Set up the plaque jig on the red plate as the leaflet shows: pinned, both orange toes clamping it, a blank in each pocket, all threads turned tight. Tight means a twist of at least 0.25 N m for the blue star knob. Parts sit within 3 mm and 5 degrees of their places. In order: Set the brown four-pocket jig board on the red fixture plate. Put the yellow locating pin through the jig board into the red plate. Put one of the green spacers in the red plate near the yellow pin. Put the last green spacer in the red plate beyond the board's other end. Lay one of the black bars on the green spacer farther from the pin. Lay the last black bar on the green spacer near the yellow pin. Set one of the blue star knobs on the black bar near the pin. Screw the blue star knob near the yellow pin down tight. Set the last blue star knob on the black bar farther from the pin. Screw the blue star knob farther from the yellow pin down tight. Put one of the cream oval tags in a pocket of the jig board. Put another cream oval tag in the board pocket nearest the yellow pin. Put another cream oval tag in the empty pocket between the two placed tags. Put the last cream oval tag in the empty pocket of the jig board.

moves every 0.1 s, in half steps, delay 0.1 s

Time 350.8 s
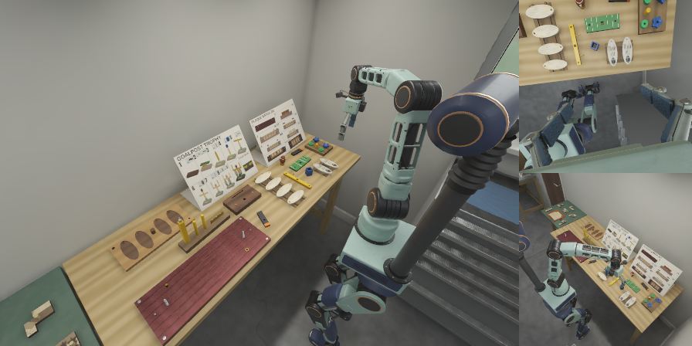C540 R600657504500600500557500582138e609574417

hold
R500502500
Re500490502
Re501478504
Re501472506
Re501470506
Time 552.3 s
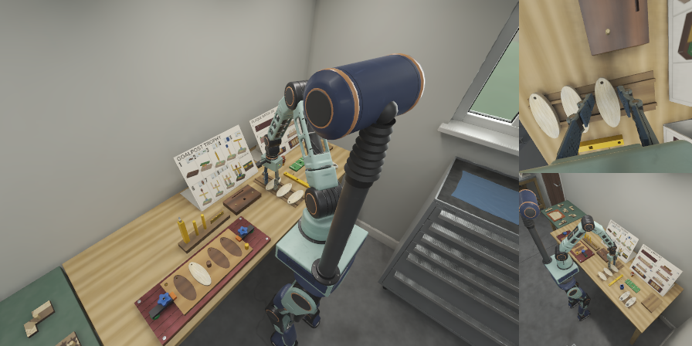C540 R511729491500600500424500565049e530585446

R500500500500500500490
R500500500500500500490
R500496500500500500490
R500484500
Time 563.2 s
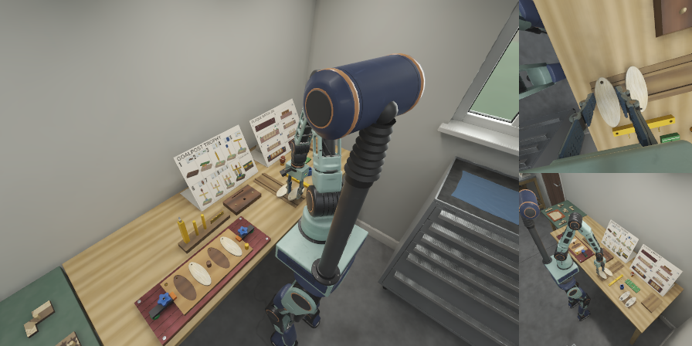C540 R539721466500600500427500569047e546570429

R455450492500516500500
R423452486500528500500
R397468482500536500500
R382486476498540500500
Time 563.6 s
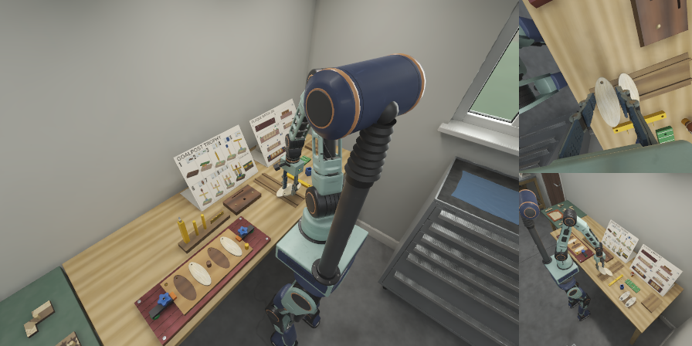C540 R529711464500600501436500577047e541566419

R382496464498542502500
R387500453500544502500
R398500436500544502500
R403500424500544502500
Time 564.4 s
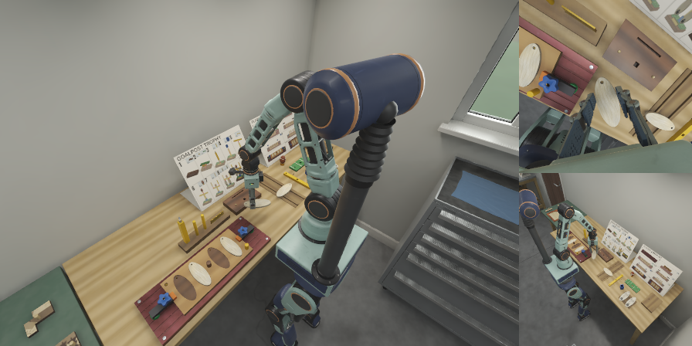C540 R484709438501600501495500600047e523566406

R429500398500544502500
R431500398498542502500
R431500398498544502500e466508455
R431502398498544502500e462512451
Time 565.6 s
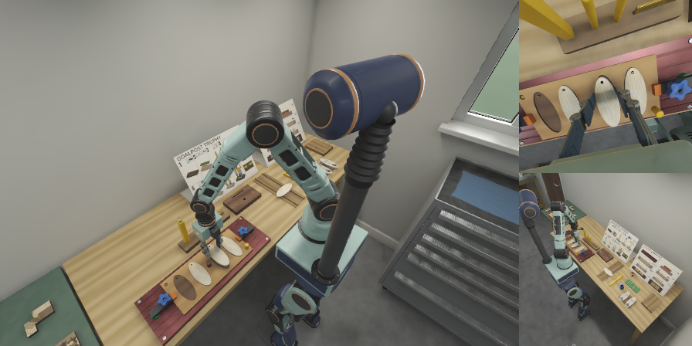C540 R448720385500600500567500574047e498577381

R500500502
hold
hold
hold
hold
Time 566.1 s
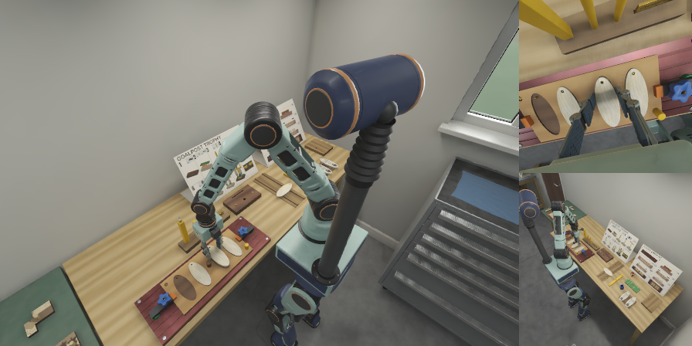C540 R449721385500600500567500574047e497577382

R500502500
R500506500502500502500
R500510500
R502510500
R502510500
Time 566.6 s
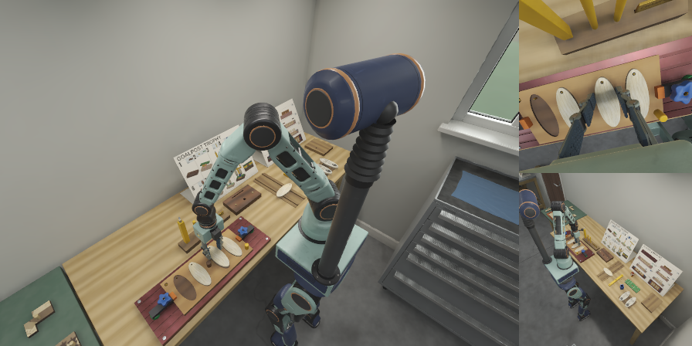C540 R449723385499600501567500574047e497578381

R500510500
R500508500
hold
hold
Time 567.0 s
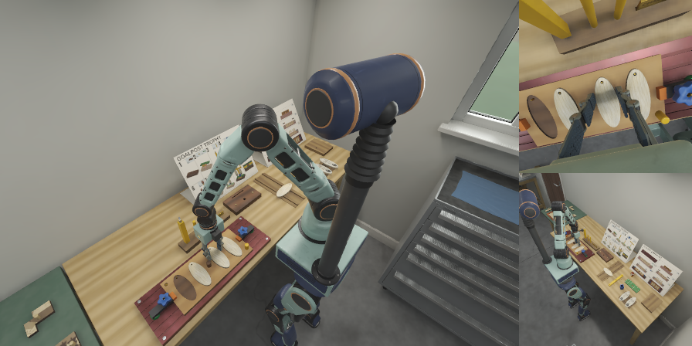C540 R449724385500600500567500574047e495579381

R500500500500500500510
R500498500500500500508
hold
hold
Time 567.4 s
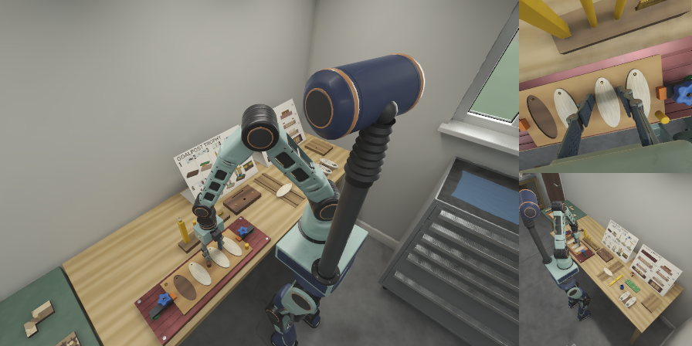C540 R449724385500600501567500574055e495578381

hold
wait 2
R500476500500500500505
R499456508500502500500
R496450542500514500500
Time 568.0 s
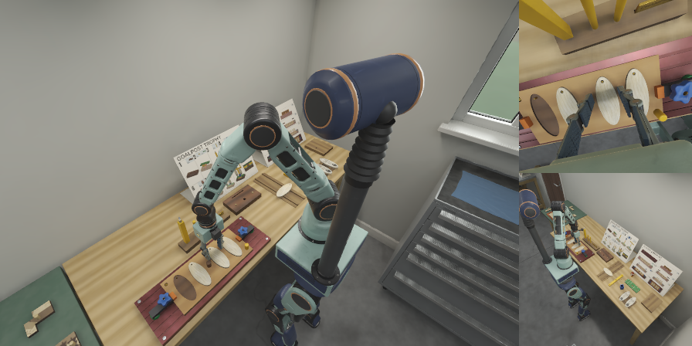C540 R448720385499600500567500574058e497577381

R493460580500526500500
R512478605498536500500
R541494613498540500500
R566500608500540500500
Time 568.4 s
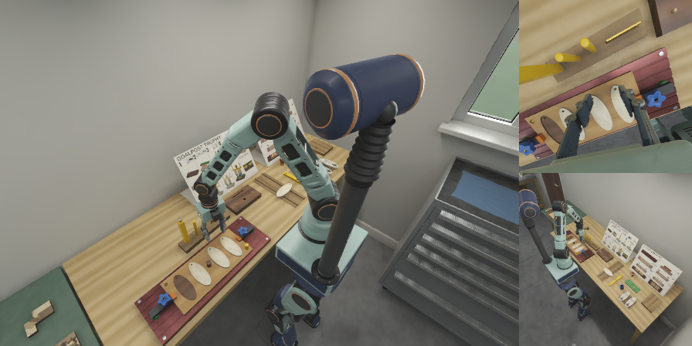C540 R450713403499600500581501558060e502573387

R579500603500542498500
R586500596500542498500
R591502591502542498500
R595500589502542500500
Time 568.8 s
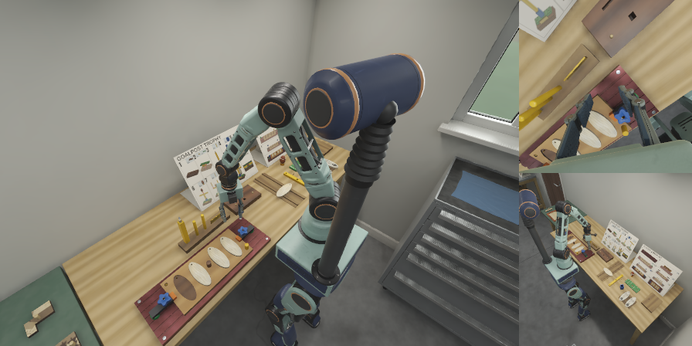C540 R467713426500600500595500530060e508571396

R595500587500542500500
R595500587500542498500
R593502587500542498500
R593502587502540498500
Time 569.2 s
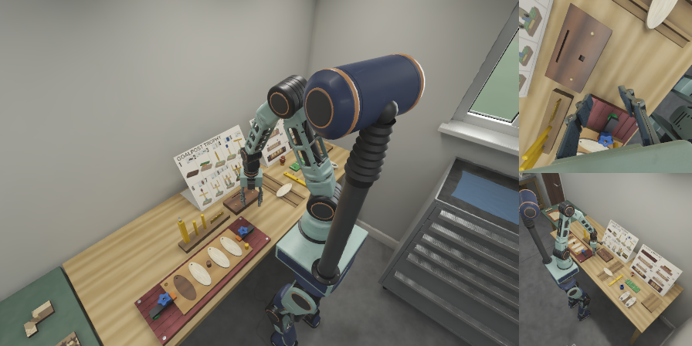C540 R488713445499600499600501498060e515569405

R595500589502540498500
R593500587500542498500
R595500589500542498500
R595502589500542498500
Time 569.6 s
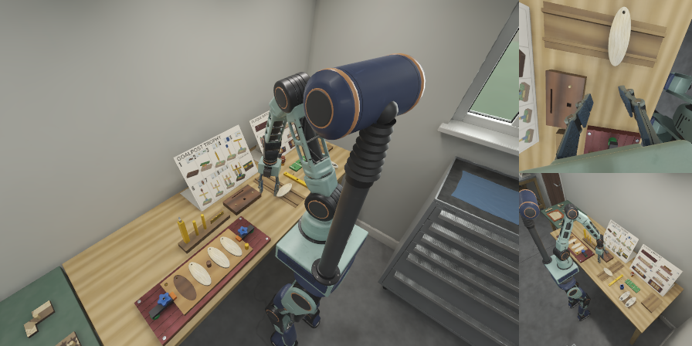C540 R509713465499600499594500467060e519570415

R593504587500540498500
R584512578502536498500
R572520568502532498500
R546528545502522498500
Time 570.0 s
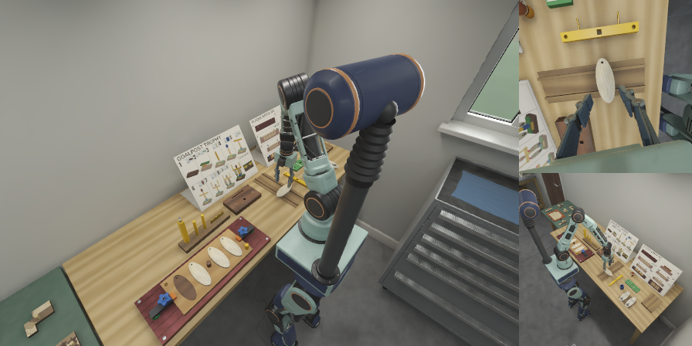C540 R529715483500600500581500441060e522574428

R523532521e492524533
R505520507502502500500
R500506502
hold
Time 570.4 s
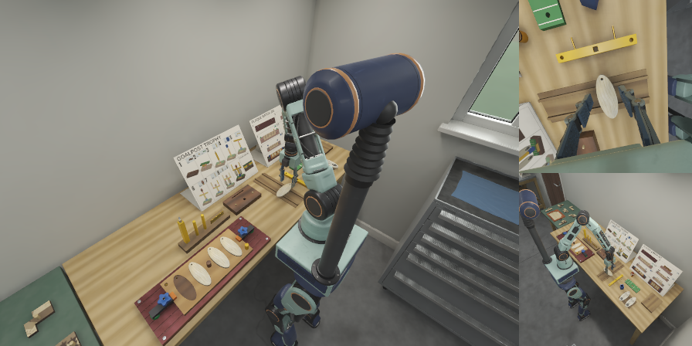C540 R533720488500600500576500435060e522580436

hold
hold
R498518500
R498534502500500498500
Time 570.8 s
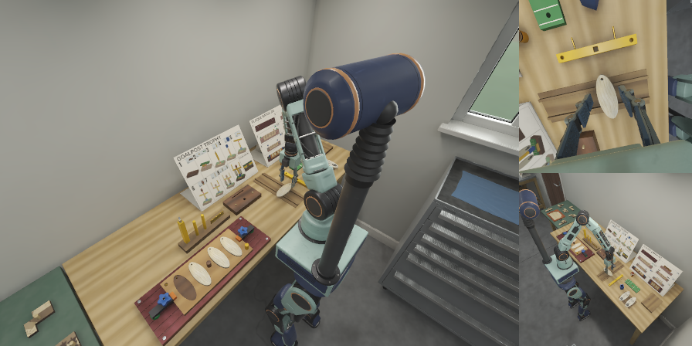C540 R533721488500600500576500435060e522579436

R500538502
R500530500
R500516500
R500506500
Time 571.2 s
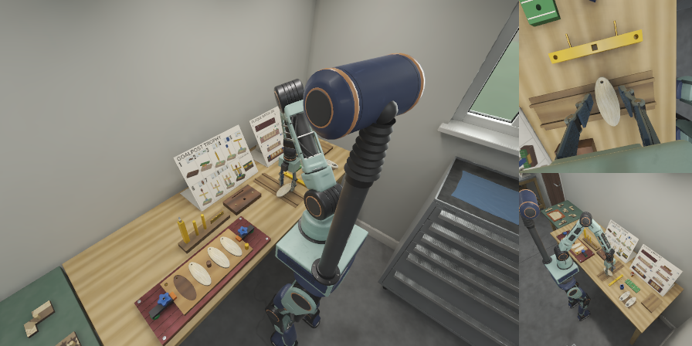C540 R533728488501600500576499435060e520583441

hold
R500500500500500500460
R500500500500500500460
R500500500500500500460
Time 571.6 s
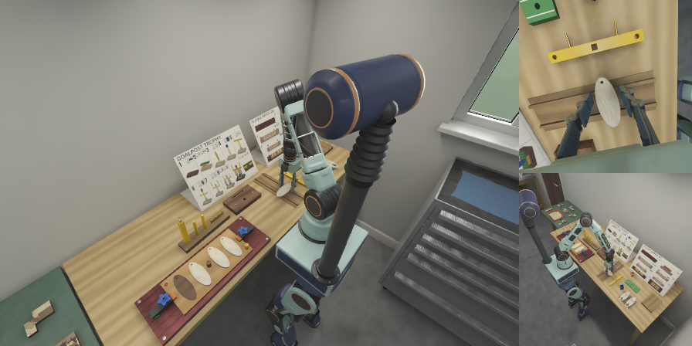C540 R533728488501600500576500435054e521584441

R500500500500500500460
R500496500500500500490
R500484500500500500490
R500472500500500500490
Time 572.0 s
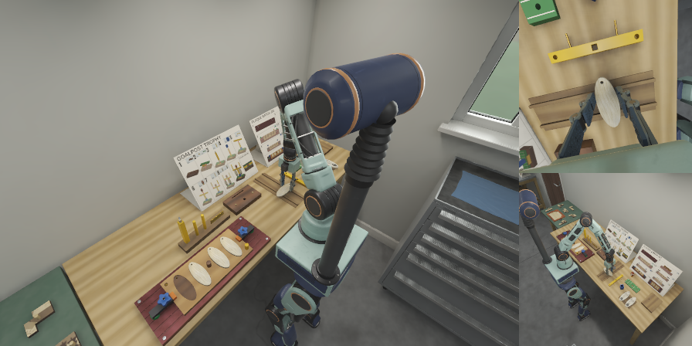C540 R533728488501600500576500435047e521584441

R500466498
R500470500
R500482500
hold
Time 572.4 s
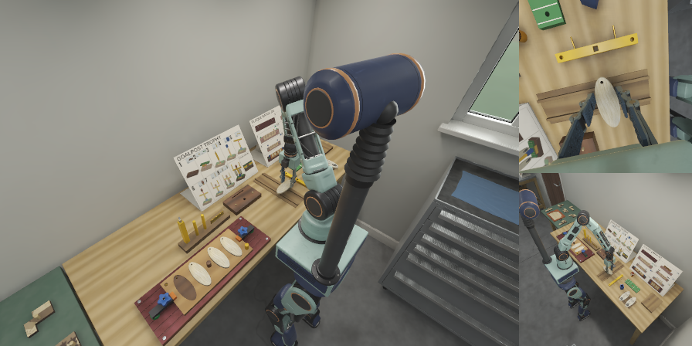C540 R533721488501600501576500435047e521580436

hold
hold
R495480495
R484460486500496500500
R461452460498486500500
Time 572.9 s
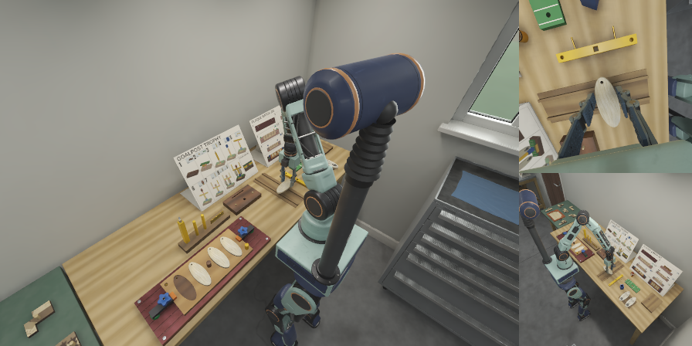C540 R533719488501600500576500435047e521579435

R440458437498478500500
R422470423500472500500
R415482414498470500500
R413494414498468500500
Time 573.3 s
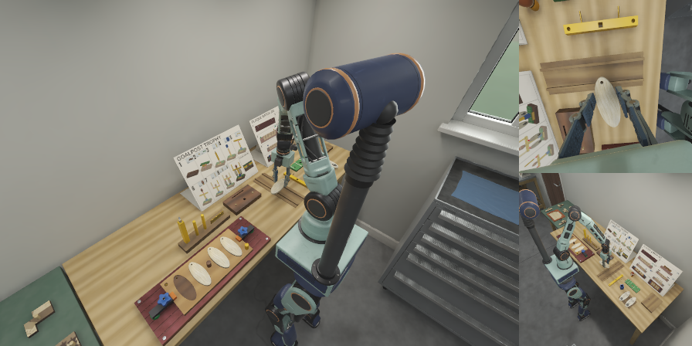C540 R520710475501600501585500448047e521571420

R411498411498468500500
R411500411498468500500
R409500411498468502500
R411500411498468502500
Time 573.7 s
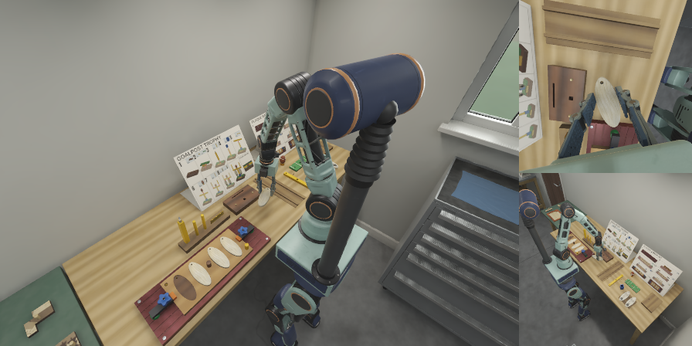C540 R501709456502600501595499470047e519568407

R411500409500468502500
R415500410500468502500
R416498408498468502500
R418498406498468502500
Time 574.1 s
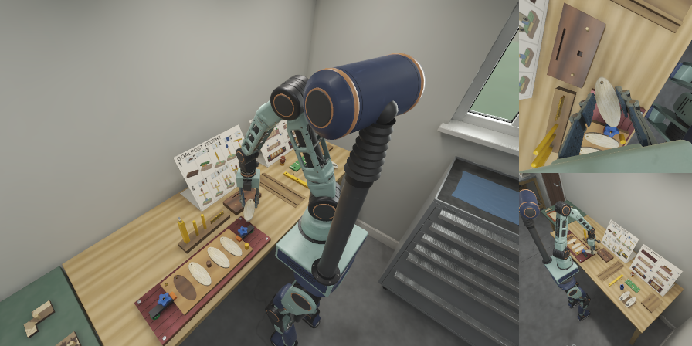C540 R482709436501600501600499494047e516567398

R418500404498468502500
R420500404498468500500
R420500403500468500500
R423500401500470502500
